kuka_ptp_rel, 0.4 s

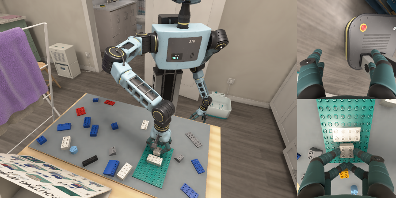R joints 96 41 -115 82 -82 71 -18, 535 -236 878, -1 0 -100, -55 -84 1, 25, tips 18 -20 130, 19 21 131, -19 5 126, -19 -5 126. L joints -35 -7 24 71 -154 43 -134, 59 268 469, 0 -18 -98, 0 -98 18, 112, tips 19 66 131, 19 -66 131, -19 -66 131, -19 66 131. Torso joints 697. Base. Camera 947 -386 1499, -76 17 -62, 20 98 3

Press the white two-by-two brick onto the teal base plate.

R: PTP_REL {A1 -0.59, A2 0.19, A3 -0.10, A4 0.24, A5 -0.63, A6 -0.97, A7 0.18}
R: GRIP(10.5)
